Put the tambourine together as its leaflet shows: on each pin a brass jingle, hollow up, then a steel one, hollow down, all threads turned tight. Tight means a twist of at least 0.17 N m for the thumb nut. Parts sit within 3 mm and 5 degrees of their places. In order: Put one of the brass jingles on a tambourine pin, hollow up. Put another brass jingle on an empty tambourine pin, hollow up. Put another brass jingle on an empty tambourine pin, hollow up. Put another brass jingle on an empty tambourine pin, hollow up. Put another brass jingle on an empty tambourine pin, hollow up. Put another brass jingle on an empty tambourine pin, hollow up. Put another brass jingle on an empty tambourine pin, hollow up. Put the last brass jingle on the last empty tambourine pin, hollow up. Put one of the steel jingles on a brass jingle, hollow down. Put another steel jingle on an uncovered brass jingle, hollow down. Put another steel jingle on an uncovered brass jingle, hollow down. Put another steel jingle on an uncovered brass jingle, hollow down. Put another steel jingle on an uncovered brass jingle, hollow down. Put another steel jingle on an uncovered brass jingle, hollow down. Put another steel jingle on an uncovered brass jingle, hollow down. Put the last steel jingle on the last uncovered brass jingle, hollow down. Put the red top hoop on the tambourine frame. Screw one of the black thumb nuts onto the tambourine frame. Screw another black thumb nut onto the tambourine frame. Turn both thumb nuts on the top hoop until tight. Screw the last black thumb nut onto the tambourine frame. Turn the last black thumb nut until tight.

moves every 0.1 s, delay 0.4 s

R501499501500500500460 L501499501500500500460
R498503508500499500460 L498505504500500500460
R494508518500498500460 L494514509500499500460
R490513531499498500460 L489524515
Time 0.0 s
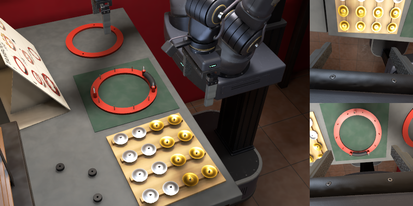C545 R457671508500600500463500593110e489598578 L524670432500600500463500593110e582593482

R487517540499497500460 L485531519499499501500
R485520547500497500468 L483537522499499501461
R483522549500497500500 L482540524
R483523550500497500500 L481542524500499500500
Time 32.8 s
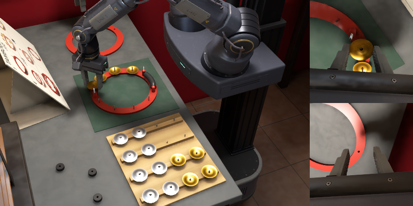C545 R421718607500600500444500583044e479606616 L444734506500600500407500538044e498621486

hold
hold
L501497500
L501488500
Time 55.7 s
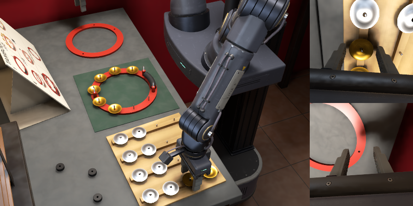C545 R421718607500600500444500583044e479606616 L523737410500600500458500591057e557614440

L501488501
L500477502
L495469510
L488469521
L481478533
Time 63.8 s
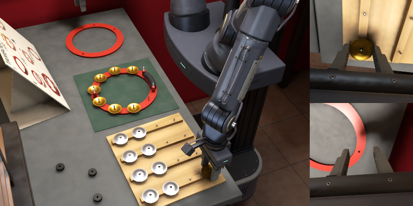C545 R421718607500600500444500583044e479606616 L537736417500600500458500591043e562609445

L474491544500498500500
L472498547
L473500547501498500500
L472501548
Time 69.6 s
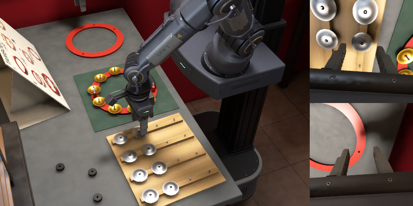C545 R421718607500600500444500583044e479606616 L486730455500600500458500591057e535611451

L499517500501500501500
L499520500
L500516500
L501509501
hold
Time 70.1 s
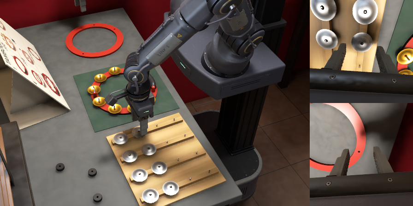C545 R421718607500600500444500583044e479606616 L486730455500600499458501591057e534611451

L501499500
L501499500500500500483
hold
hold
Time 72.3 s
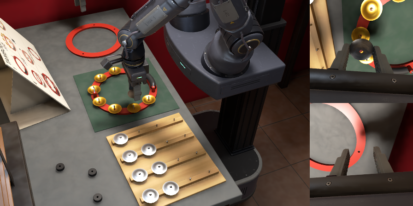C545 R421718607500600500444500583044e479606616 L481724487500600499467500594044e527606463

L495500549500504500500
L496500543501504501500
L496500535501504501500
L497500526500503500500
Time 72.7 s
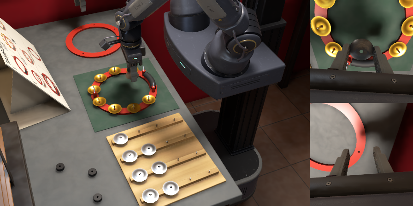C545 R421718607500600500444500583044e479606616 L478724511500600500472500596044e516608474

L499500514500502500500
hold
hold
hold
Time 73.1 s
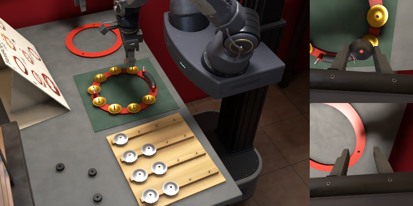C545 R421718607500600500444500583044e479606616 L475724529500600500478500597044e509609486

L504509500e494505499
L507518500
L507524500
L504524500
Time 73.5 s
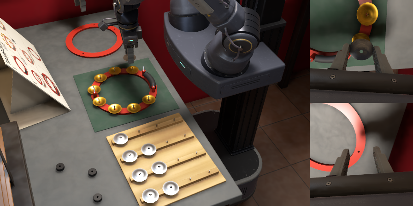C545 R421718607500600500444500583044e479606616 L475725533500600500479500598044e508610488

L502521500
L502516500500500500513
L501508499
L501503499
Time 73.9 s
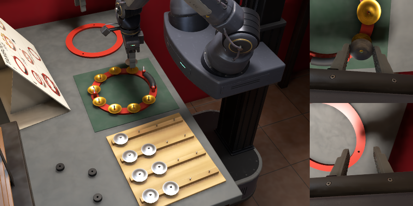C545 R421718607500600500444500583044e479606616 L476730533500600500479500598044e504613490

hold
hold
hold
L501497500
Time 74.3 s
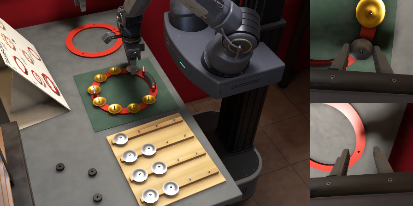C545 R421718607500600500444500583044e479606616 L477738533500600500479500598044e501616493

L501488500
L501477498
L501469488500499500500
L500468476500497500500
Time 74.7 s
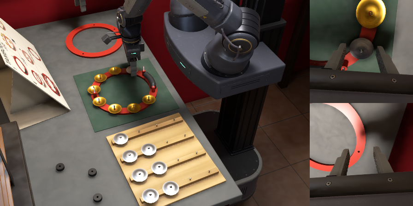C545 R421718607500600500444500583044e479606616 L477738533500600500479500598057e501616493

L499478461500496500500
L498491451500496500500
L497498445500496500500
L498499446500496500500e517501466
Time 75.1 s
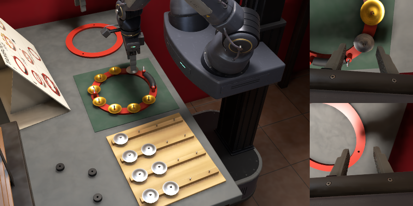C545 R421718607500600500444500583044e479606616 L476728530500600500478500598057e505612489

L498499445500496500500
L498500445500496500500
L497500445500497500500
L497499446500497500500
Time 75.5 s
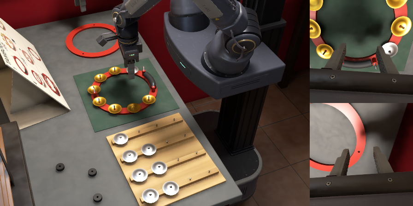C545 R421718607500600500444500583044e479606616 L475724510500600500473500596057e514608476

L497499445499496500500
L497500445499496500500
L497500445500496500500
L498501448500496500500
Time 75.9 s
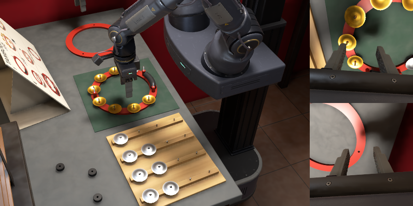C545 R421718607500600500444500583044e479606616 L474724487500600501468499595057e522609464

L498504453499496501500
L499507460499496501500
L499512471
L499514483500499500500
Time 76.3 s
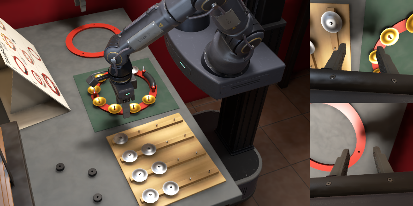C545 R421718607500600500444500583044e479606616 L473724467500600501463500593057e528611455

L500510492
hold
hold
L501499500
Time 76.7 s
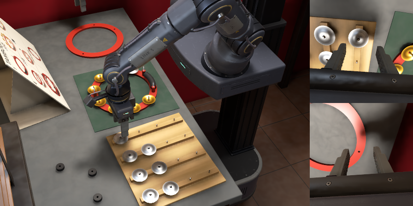C545 R421718607500600500444500583044e479606616 L472728450500600500459500591057e529615450

L501501500
L500508500e496507495
L500516500
L500519500
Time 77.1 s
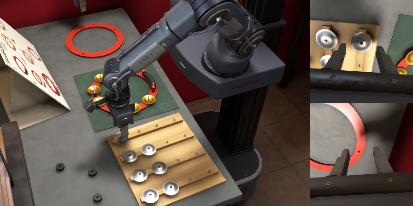C545 R421718607500600500444500583044e479606616 L472730448500600500458500591057e528617448

L500516501
L500509501
hold
hold
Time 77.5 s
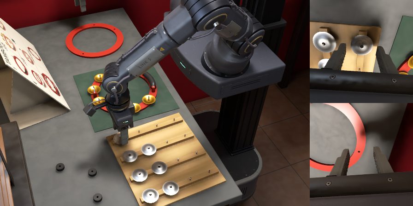C545 R421718607500600500444500583044e479606616 L471735448500600500458500591057e527619447

L501499500500500500483
hold
hold
hold
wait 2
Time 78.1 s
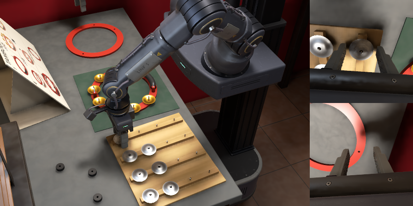C545 R421718607500600500444500583044e479606616 L471738448500600500458500591057e524621446

L501497500
L501488500
L501477502
L500468509
